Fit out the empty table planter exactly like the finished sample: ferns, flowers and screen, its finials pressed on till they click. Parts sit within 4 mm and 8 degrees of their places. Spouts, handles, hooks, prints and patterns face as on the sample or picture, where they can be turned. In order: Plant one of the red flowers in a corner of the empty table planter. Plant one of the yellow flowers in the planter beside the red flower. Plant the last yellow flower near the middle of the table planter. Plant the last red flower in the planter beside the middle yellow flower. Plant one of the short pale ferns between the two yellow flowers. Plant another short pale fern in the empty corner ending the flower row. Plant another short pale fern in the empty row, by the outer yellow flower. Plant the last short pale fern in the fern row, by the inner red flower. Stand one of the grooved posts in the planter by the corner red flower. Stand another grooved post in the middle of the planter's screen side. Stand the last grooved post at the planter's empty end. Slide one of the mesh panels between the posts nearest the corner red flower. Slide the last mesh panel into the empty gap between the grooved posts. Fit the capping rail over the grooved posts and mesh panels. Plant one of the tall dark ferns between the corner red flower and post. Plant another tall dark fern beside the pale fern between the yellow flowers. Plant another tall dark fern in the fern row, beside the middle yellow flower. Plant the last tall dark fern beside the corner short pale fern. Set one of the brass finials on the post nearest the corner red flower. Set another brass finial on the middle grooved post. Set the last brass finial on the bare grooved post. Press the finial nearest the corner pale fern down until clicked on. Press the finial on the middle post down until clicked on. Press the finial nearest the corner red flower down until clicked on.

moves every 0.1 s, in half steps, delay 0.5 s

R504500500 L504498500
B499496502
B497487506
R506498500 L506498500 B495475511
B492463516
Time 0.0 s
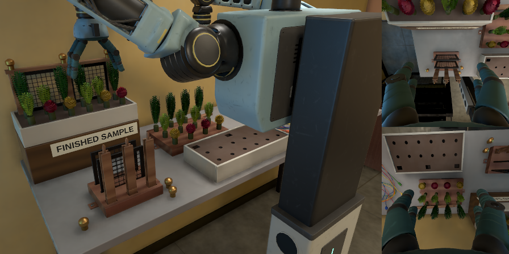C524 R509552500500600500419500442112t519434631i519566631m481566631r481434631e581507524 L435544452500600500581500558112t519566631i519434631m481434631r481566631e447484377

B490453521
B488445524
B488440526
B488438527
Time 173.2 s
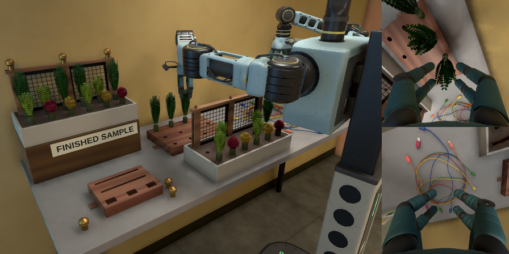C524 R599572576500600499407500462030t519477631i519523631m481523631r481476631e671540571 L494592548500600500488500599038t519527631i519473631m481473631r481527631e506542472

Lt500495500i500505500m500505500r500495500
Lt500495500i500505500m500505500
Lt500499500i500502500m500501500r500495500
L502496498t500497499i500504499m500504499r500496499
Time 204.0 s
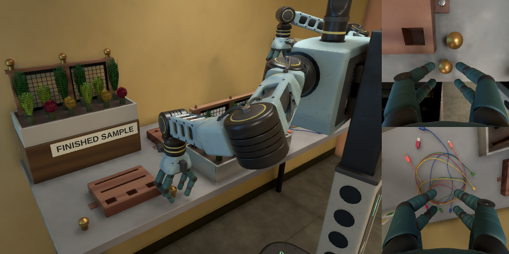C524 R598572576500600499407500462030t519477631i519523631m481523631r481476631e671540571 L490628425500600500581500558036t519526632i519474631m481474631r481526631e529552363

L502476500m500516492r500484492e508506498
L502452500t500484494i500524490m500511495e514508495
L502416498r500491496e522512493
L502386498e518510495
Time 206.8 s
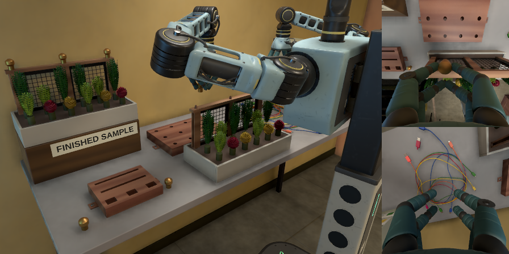C524 R599572576500600499407500462030t519477631i519523631m481523631r481476631e671540571 L516568499499600500581501559019t518517631i519482631m481495626r481506626e491525431

L638482548i498524489
L636488540i498524489
L624496530i498524489
L603506521i498524489
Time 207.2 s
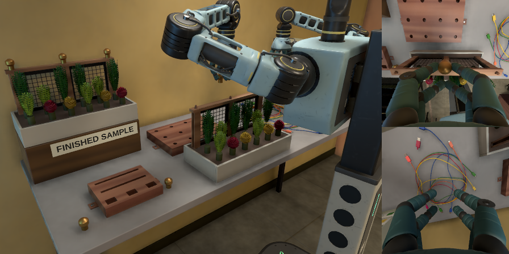C524 R599572577500600499407500462030t519477631i519523631m481523631r481476631e671540571 L535564513500600499580501560019t518517631i519482631m481495626r481506626e498519450

L575516513i498525489
L548522506t501485495i498525489
L524522503i498525489
L510520500i498524489
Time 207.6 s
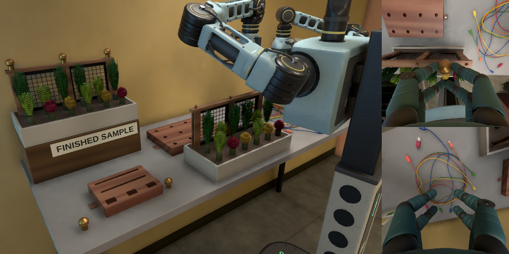C524 R599572577500600499407500462030t519477631i519523631m481523631r481476631e671540571 L558561521500600500580501560019t518517631i519482631m481495626r481506626e509515465

L504512498500498500500i498524489
Li498524489
Li498525489
Li498525488
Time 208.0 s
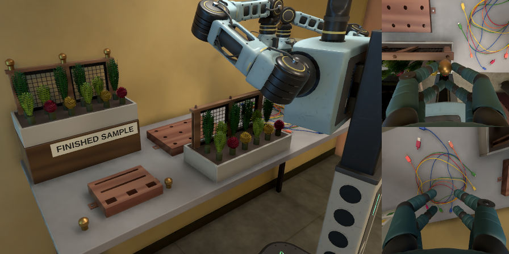C524 R599572577500600499407500462030t519477631i519523631m481523631r481476631e671539571 L570563523500600500580500560019t519517631i519482631m481495626r481506626e515515471

Li498525488
Li498525488
Li498524489
Li498524489
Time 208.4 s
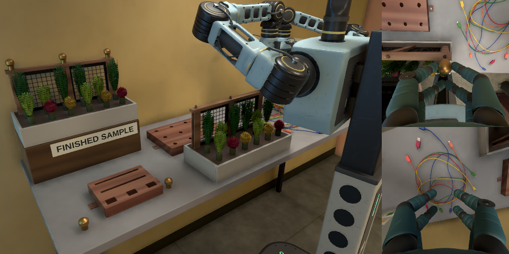C524 R599572577500600499407500462030t519477631i519523631m481523631r481476631e671540571 L570565524500600500580500560019t519517631i519482631m481495626r481506626e515515471

L500500496i498524489
Li498524489
Li498524489
Li498524489
L500498496i498524489
Li498524489
Li498524489
L500506496i498524489
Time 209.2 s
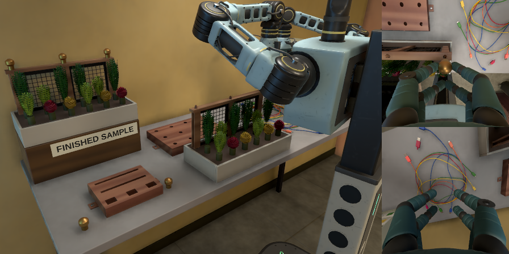C524 R599572577500600499407500462030t519477631i519523631m481523631r481476631e671540571 L570565523500600500580500560019t519517631i519482631m481495626r481506626e515515471

L500520496i498524489e498502500
L500532494502502500500i498524488
L500540494i498524489
L500538494i498524489
L500534496i498524489
L500528498i498524489
L502524498i498524489
